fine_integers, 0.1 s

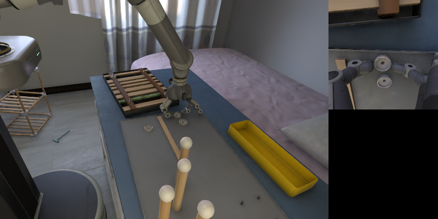R 703 48 796, 5 0 -100, 100 8 5, 37, tips 0 -32 158, 30 115 165, 0 28 160, -30 111 167. Base. Camera 406 -676 1366, 25 78 -57, 96 -25 7
70261,4778,79597,21017,22822,601,3720,0,-3211,15771,3034,11523,16512,0,2839,16018,-3034,11136,16665,0,0,0

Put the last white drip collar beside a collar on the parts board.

70262,4778,79599,21018,22822,601,4325,0,-3453,15776,3034,12150,15968,0,3212,16009,-3034,12036,15965,13,2,0
